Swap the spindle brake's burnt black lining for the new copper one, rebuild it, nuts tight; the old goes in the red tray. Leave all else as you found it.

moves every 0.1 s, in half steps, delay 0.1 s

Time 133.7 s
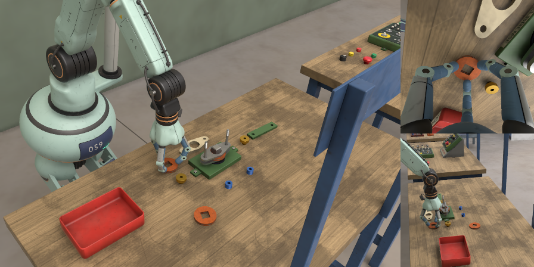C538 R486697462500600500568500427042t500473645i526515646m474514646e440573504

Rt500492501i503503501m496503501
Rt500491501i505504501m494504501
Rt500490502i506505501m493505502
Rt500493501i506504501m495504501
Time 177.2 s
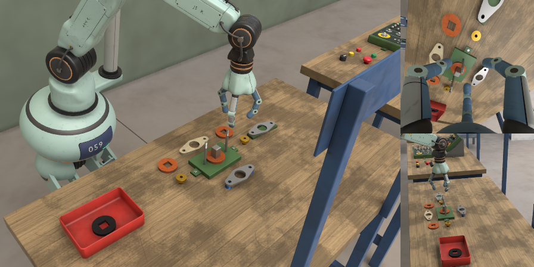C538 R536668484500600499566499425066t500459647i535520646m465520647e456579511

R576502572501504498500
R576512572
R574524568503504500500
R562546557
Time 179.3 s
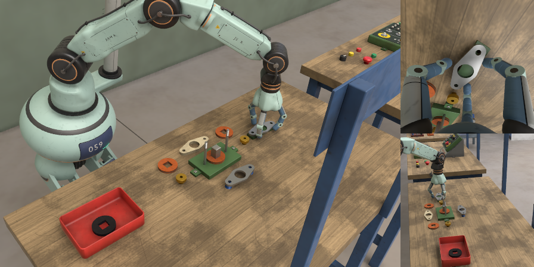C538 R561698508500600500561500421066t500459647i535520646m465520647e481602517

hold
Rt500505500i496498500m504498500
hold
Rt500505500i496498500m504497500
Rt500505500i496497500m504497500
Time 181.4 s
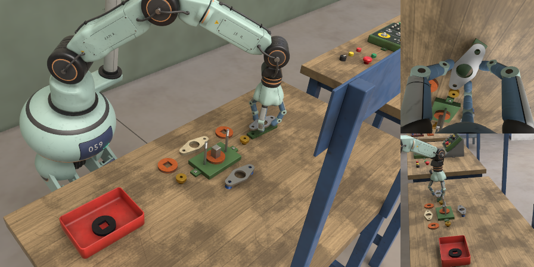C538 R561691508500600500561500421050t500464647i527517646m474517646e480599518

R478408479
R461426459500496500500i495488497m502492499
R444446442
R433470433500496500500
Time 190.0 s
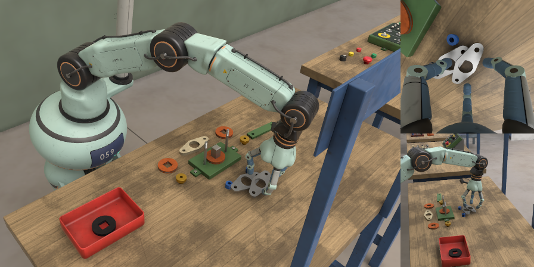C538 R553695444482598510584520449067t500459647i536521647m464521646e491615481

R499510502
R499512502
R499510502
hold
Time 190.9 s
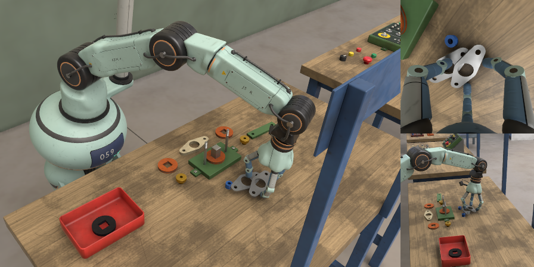C538 R553698445483598510584520449063t500461647i534520647m466520646e490614481

Rt500505500i495497500m504498500
Rt500505500i495497500m504497500
Rt500505500i495497500
Rt500501500i498499500m501499500
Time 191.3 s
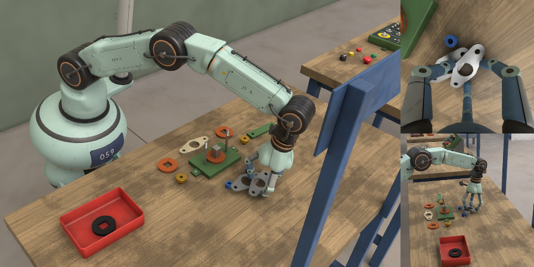C538 R553697445483598510584520449053t500466647i530517647m470518646e490614481

Rt500505498i495497498m505497498
Rt500506498i494496497m506496498
Rt500507498i493495497m507495498
hold
Rt500505499i494495498m506496498
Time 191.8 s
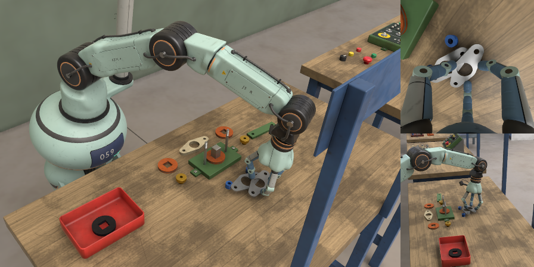C538 R553697445483598510584520449046t500469646i526516646m473517646e490614481

hold
hold
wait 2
R500498500
R500492500
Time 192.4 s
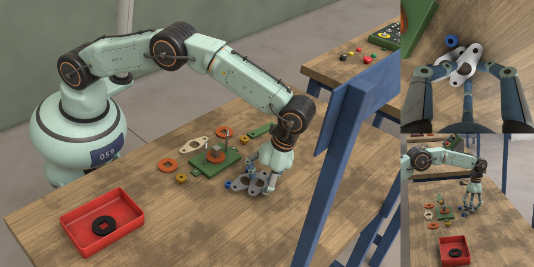C538 R553697445482598510584520449042t500470646i523515645m476516645e491615481

R500482500m503496499
R500472500500502500500t500504500i497498500m503497500
R500458500500504500500m503498500
R500456500500506500500t500501502i501501503m499500503
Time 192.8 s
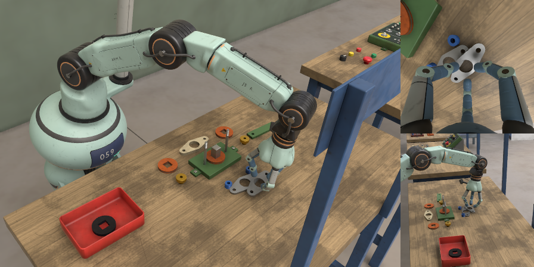C538 R553694445483598510584520449033t500475645i520511644m479513644e490613481

R498474499t500501502i501501503m499500503
Rt500502501i500500502m500500502
Rt500504500i497498500m503498500
R500500500t500505500i496498500m504497500
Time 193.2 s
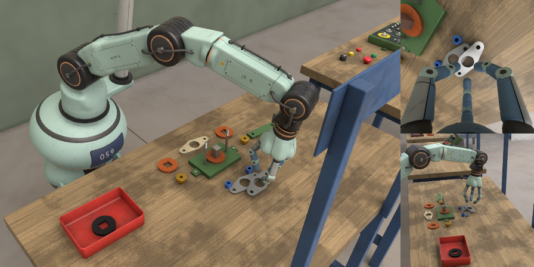C538 R553688445483598511582520447031t500477647i520511647m479512647e489612482

Rt500505500i496498500m504498500
Rt500505500i496498500m504498500
Rt500505500i496498500m504498500
Rt500505500i496498500m504498500
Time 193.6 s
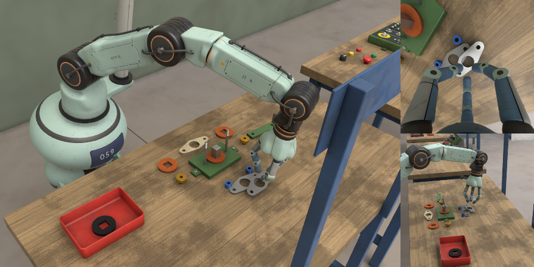C538 R553688445483598511582520447021t500483646i516509646m483510647e489612482

Rt500505500i496498500m504498500
Rt500505500i496498500m504497500
Rt500505500i496497500m504497500
Rt500505500i496497500m504497500
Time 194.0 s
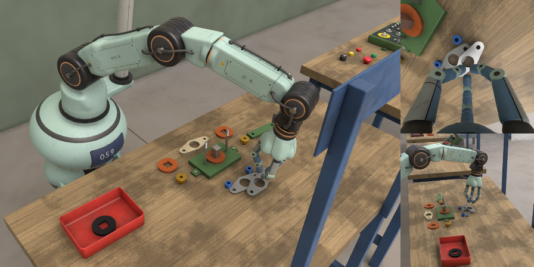C538 R553688445483598511582520447010t500489647i511507647m487507647e489612482

Rt500505500i496497500m505498500
Rt500488500i508505500m493504500
R500504500498500499500t500475500i519511500m482511500
R499506502498502496500t500466500i529517500m471516500
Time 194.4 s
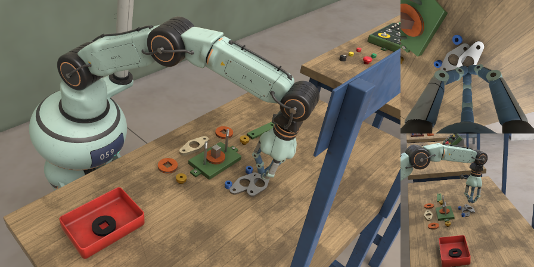C538 R553688445483598511582520447004t500492647i509505647m491505647e489612482

R499506502t500474500
R499504502498502499500
R500506500498502499500m494504499
R499504502498502496500
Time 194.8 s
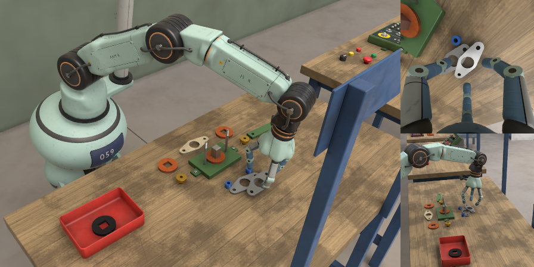C538 R552689445485598510582518445068t500458647i536521647m464520647e488610482

R497506500
R499506502498500499500
R500506500498500499500
R500504500498502496500
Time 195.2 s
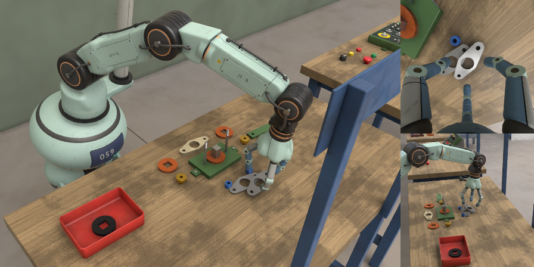C538 R552690445487599509582516445072t500457647i538522647m462522646e487608482

R499504502
R499506502498502499500
R499506502498502499500
R499506502
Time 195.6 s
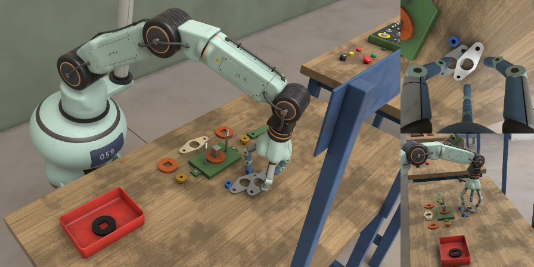C538 R552691445489599508581514443072t500457647i538522647m462522646e487607483

R499506502497500497500
R500506500498502496500
R499506502
R498508499498500499500
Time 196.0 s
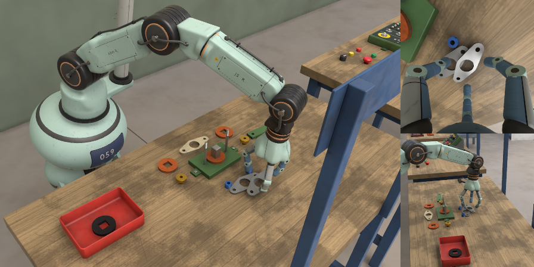C538 R552693446491599507581512442072t500457647i538522647m462522646e486605483

R500510500498500499500
R500512500
R500512500
R500510500
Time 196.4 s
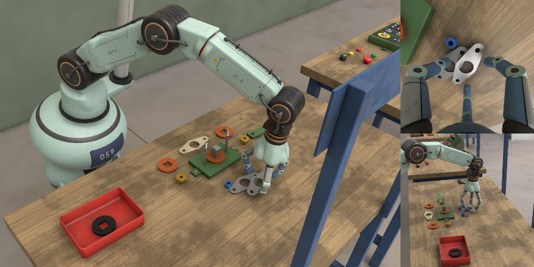C538 R552695445492599506581510442072t500457647i538522647m462522646e486605483

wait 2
R500500500
hold
R500502500
R500506500
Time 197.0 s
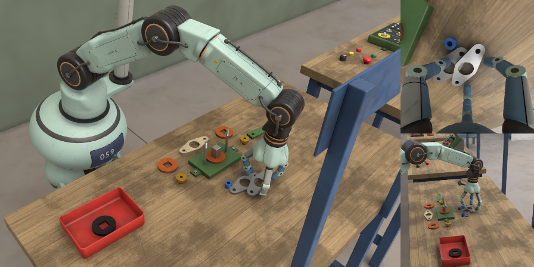C538 R552696445492599506581510442072t500457647i538522647m462522646e486605483

R499510502
R495508503
R490504505
R490500505500502500500
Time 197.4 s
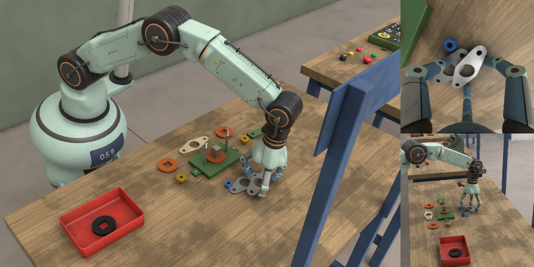C538 R551698446492599506581510442072t500457647i538522647m462522646e486605483

R490500502500506500500
R489500501500508500500
R487500500500510500500
R487500500500510500500m500499500
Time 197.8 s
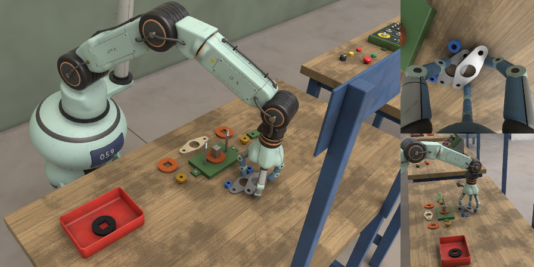C538 R549698447492599506578510438072t500457647i538522647m462523646e484603484

R488500498500510500500i500499499
R487500500500510500500
R489500501500508500500i499499499
R489500501500508500500
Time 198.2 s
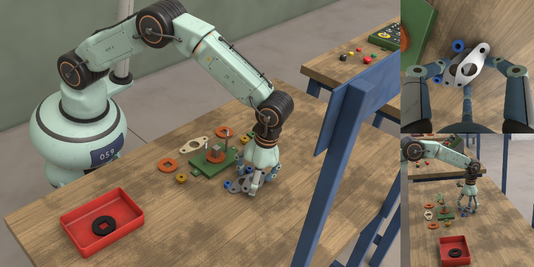C538 R546698446493600507573510433073t500457647i539522646m462522646e482601484

R490500499498508499500i499499500
R490502499495506496500
R490502502494506495500
R490502502494506495500
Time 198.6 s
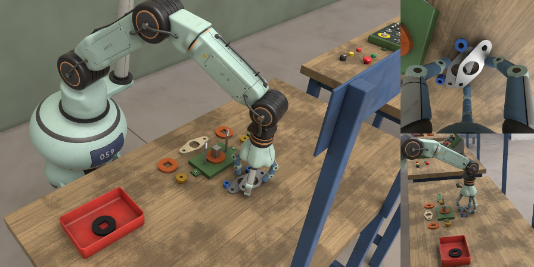C538 R544698446495600505570507429073t500457647i539522646m462522646e480598484

R490504502494506495500
R489502501494506495500
R492502501495506496500i497499500
Ri497498500
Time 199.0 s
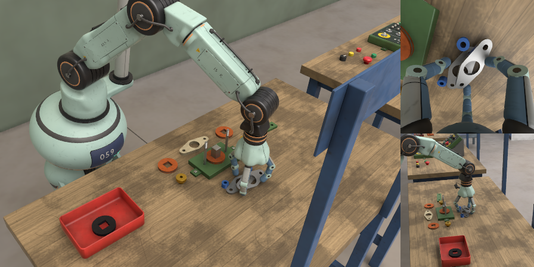C538 R542698447500600501566501425073t500456647i539522646m462522646e477594486

Ri497498501
hold
hold
Ri497499500
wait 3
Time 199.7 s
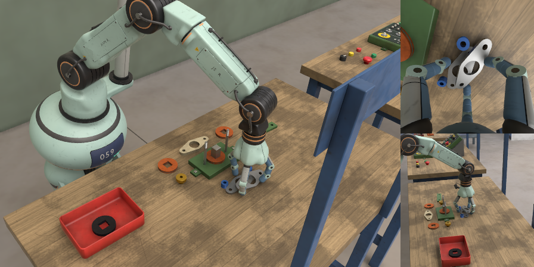C538 R542698447500600500566500425072t500456647i538522647m462522646e477593486

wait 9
Ri499499500
hold
hold
hold
R504502498
R507500498
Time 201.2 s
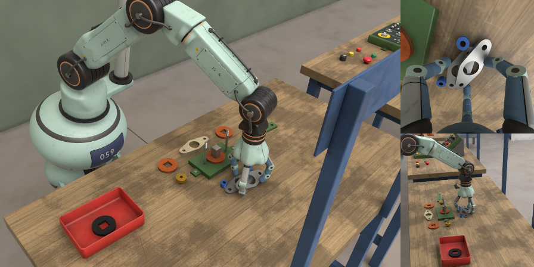C538 R542698447500600500566500425072t500456647i538522647m462522646e477593486

R509500502500500503500
R509500505503498503500
R509500505503498503500i501501500
R506500505503498503500
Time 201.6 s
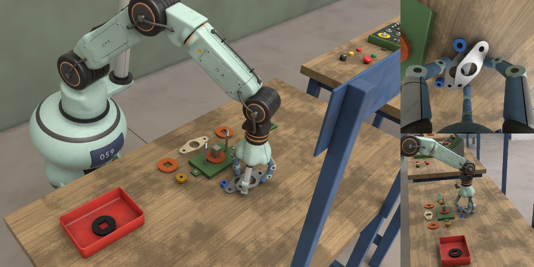C538 R544698447499600501566502425071t500456647i537521647m462522646e478594486

R508500506505498504500
R508498506
hold
hold
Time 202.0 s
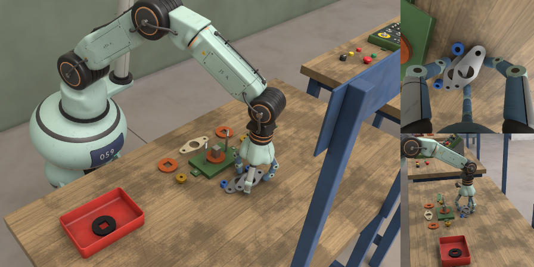C538 R545698448497600504567505426072t500456647i538522647m462522646e480596486

hold
hold
hold
R496502502497498497500
